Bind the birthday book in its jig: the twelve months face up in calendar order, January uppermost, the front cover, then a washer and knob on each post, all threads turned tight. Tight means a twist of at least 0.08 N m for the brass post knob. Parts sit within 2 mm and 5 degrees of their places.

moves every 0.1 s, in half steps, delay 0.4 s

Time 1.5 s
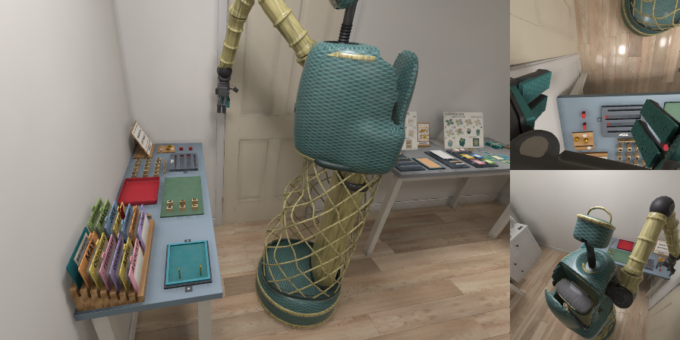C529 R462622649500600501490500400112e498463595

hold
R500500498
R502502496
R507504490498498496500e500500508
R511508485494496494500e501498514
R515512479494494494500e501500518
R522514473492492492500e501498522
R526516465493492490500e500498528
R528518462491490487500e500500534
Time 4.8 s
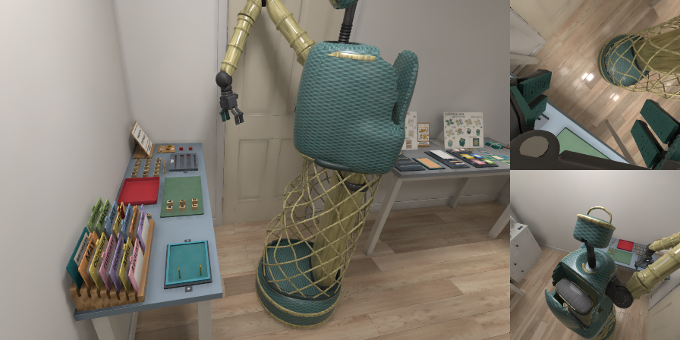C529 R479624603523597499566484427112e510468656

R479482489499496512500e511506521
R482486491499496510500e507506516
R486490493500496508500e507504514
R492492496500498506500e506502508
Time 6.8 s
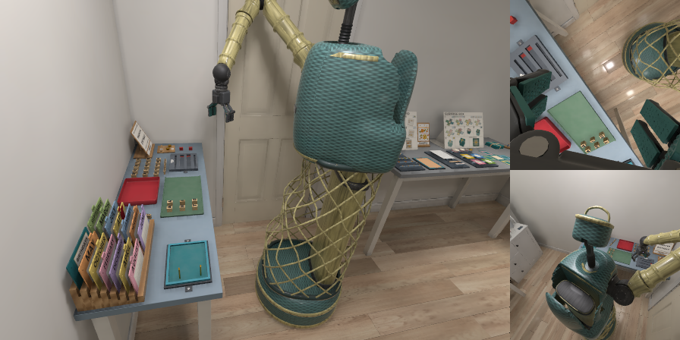C529 R464616585500600500581500442112e505472659

B500500566
B500500570
R502500496 B500500574
B500500577
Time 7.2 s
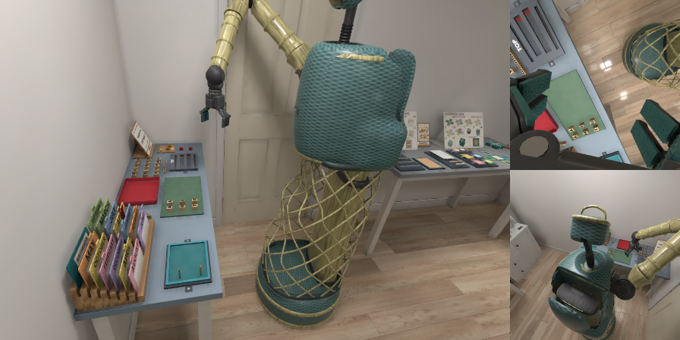C529 R459616563500600500589500455112e488472642

B500500579
B500500581
B500500583
B500500583
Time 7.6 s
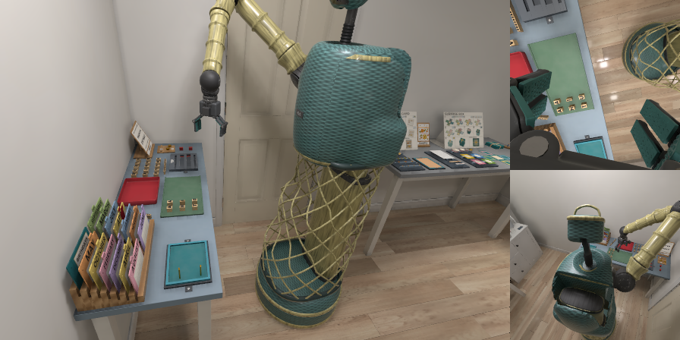C529 R459616532500600500597500475112e470472615

B500500584
B500500584
B500500583
B500500581
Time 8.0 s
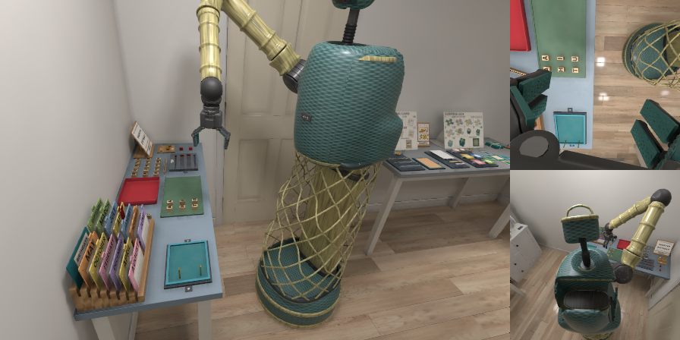C529 R466616497500600500600500499112e456472580

B500500580
B500500577
B500500575
B500500570
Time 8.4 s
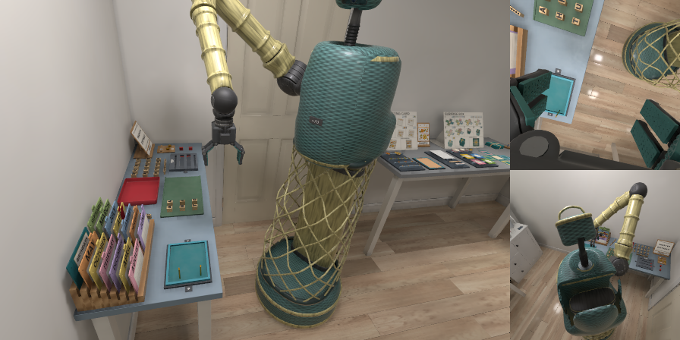C529 R482616463500600501597500525112e452472542

B500500566
B500500562
B500500558
R500498500 B500500552
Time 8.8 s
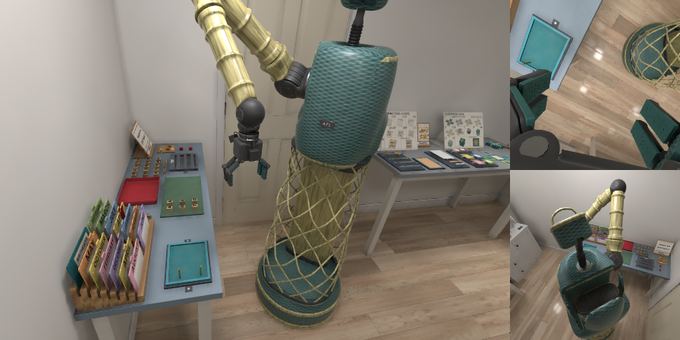C529 R505616437500600500588500547112e457472506

B500500546
R498500502 B500500540
B500500533
B500500528
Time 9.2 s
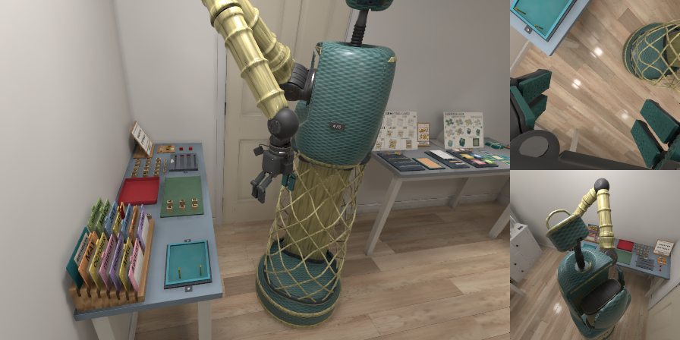C529 R527616420500600500578500563112e467472478

B500500521
R500498502 B500500514
R498498502 B500500507
B502500502
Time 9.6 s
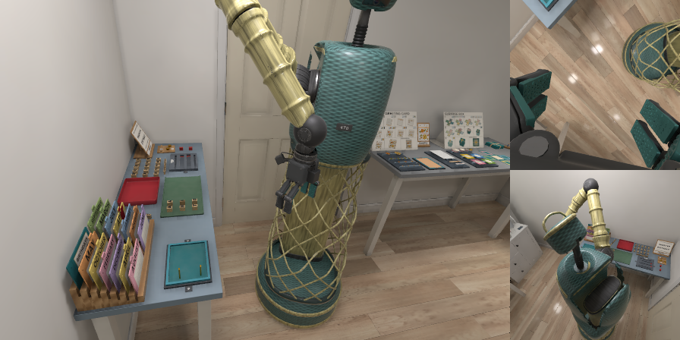C529 R543616411499600500569500572112e476472462

B506500500
B512500499
B518500499
B523500499
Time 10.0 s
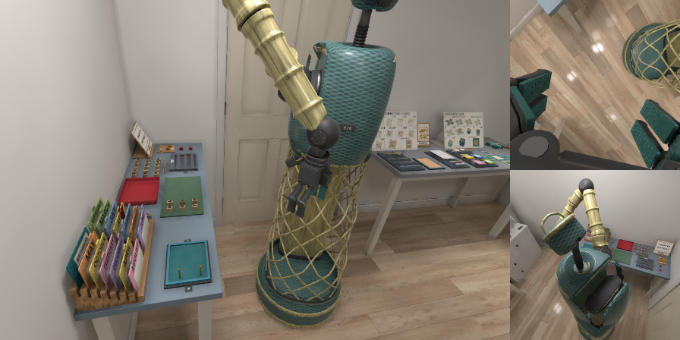C529 R549616409499600500566500575112e479472456

B529500499
B535500500
B540500500
B545500500
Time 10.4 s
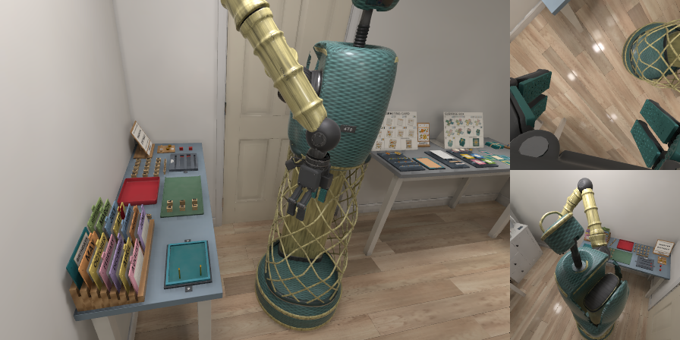C529 R548616404500600500566500575112e479472451

B550500500
B554500500
B557500499
B560500499
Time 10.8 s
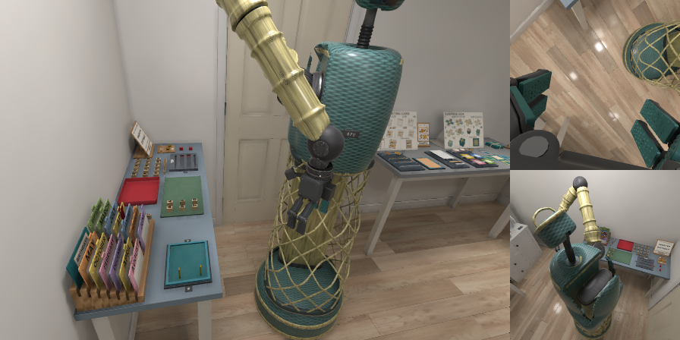C529 R547616390500600500566500575112e477472437

B563500500
B565500500
B567500500
B567500500
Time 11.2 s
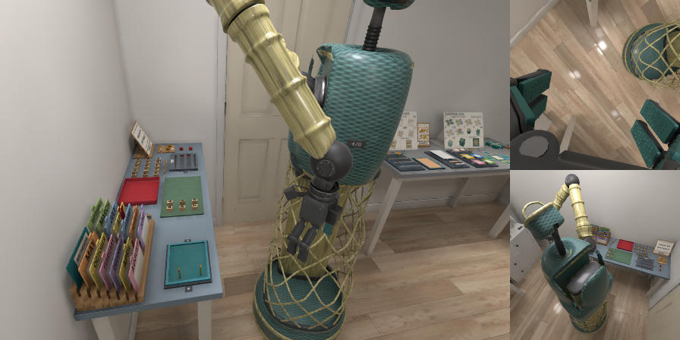C529 R544616366500600500566500575112e475472414

B568500499
B569500499
B567500500
B566500500
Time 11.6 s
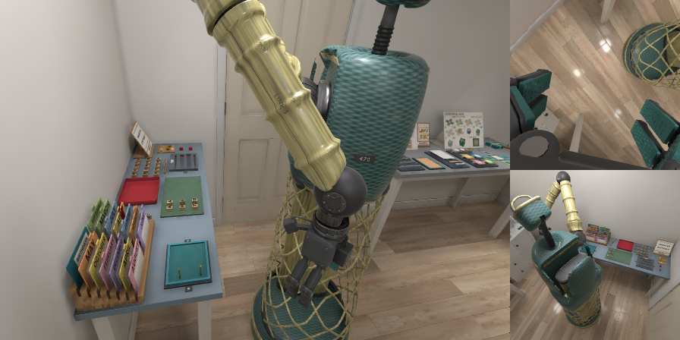C529 R541616338500600500566500575112e471472386

B565500500
B563500500
B560500499
B557500499
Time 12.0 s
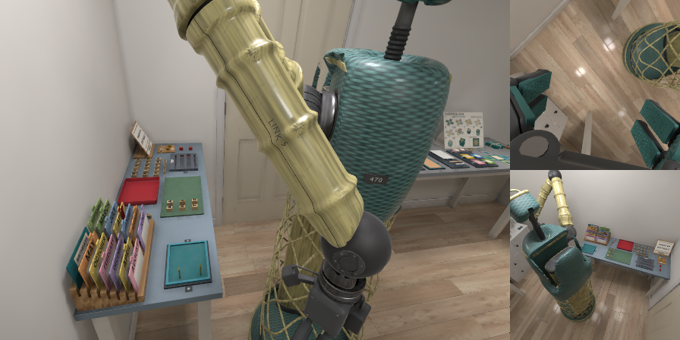C529 R537616309500600500566500575112e468472356

B553500500
B549500500
B544500500
B540500500
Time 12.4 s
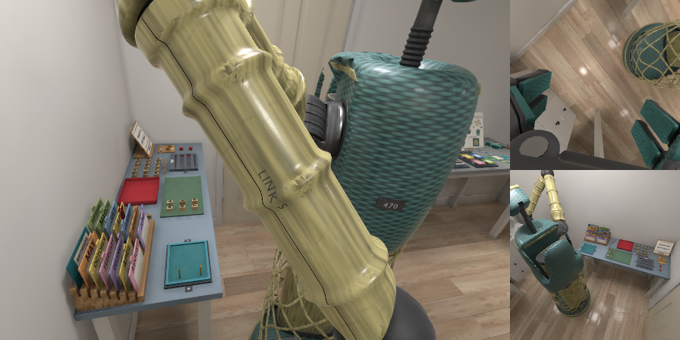C529 R534616281500600500566500575112e465472329

B535500500
B529500500
B523500500
B518500500
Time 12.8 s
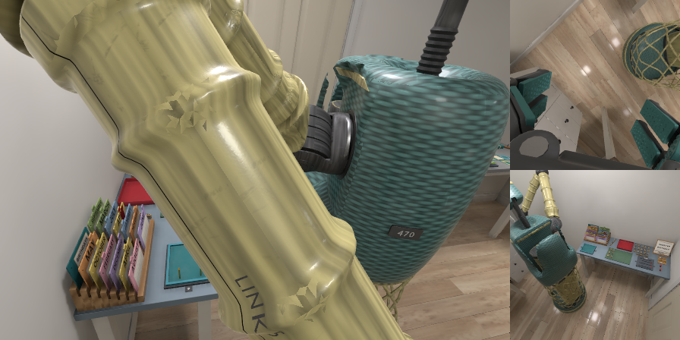C529 R531616260500600500566500575112e462472308

B512500500
hold
B501500497
B500500491
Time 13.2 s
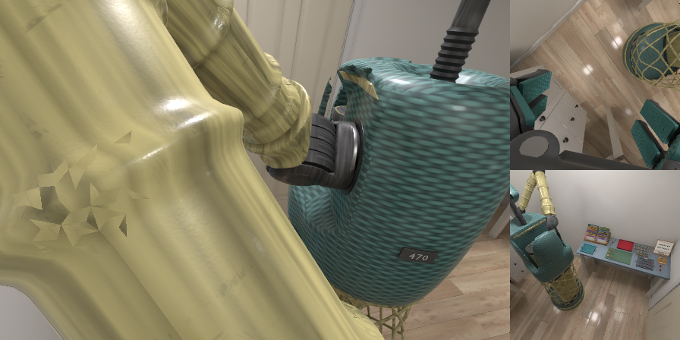C529 R530616246500600500566500575112e461472294

B500500483
B499500475
R498500500 B499500467
B500500459
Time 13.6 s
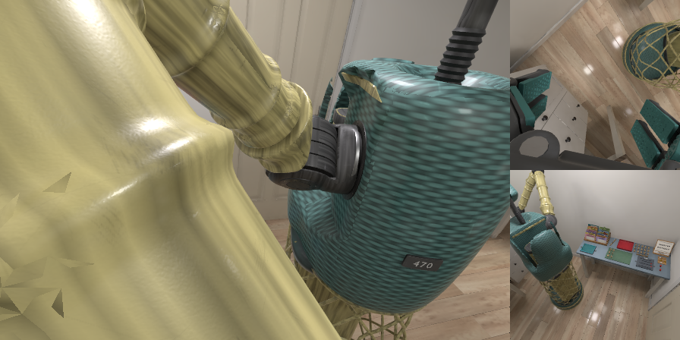C529 R529616243500600500567500575112e460472292

R500498504 B500500452
B500500446
R500500500 B500500440
B500500434
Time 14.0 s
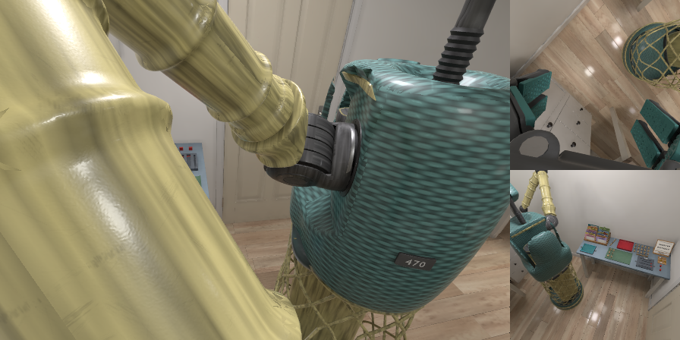C529 R519616248500600500572500570112e454472301

R498500502 B500500429
B500500426
B500500422
B500500420
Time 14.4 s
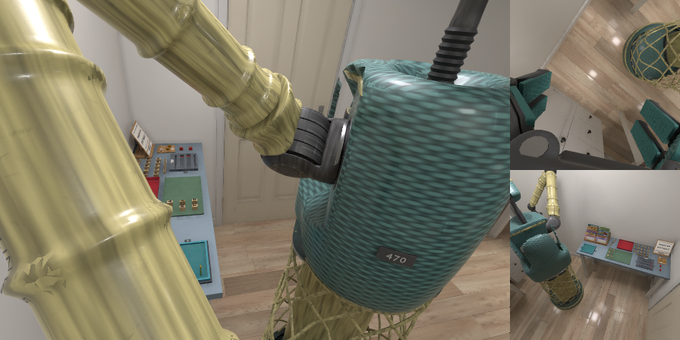C529 R499616260500600500582500557112e443472324

B500500419
B500500419
B500500418
B500500419
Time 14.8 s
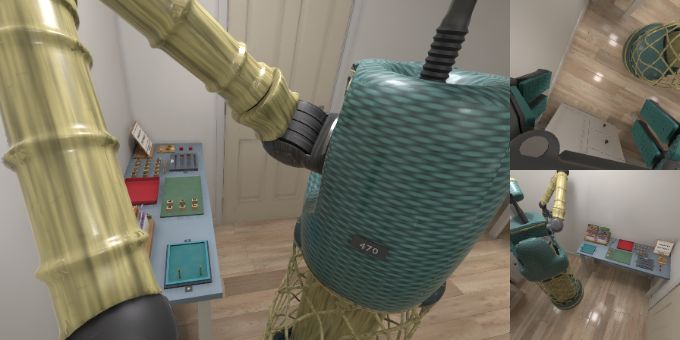C529 R475616283500600500593500537112e434472357

B500500420
B500500424
B500500426
B500500431
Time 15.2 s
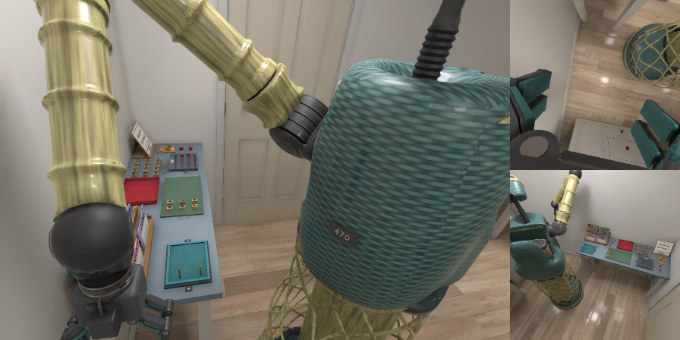C529 R455616313500600500599500513112e434472395

B500500436
R501500498500500500500 B500500441
B500500448
R501498498 B500500455
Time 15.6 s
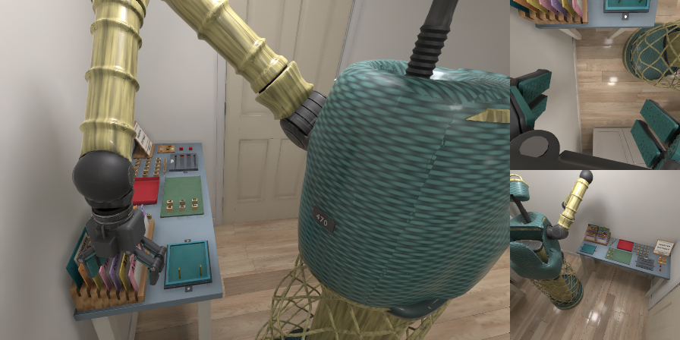C529 R443616346500600500599500489112e442472430

R502498496 B500500461
B500500469
B500500477
R499500497 B500500485
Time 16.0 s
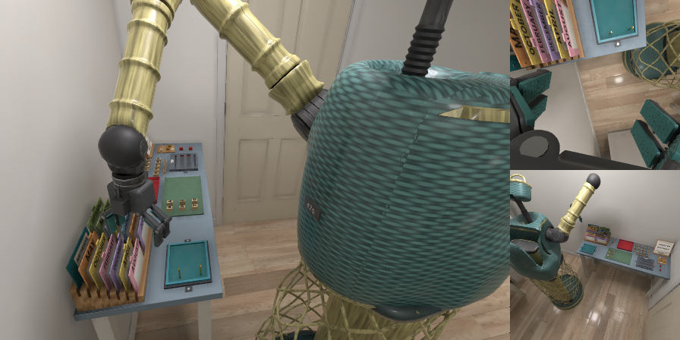C529 R440616372500600500596500472112e454472455

R500500496 B500500493
hold
hold
hold
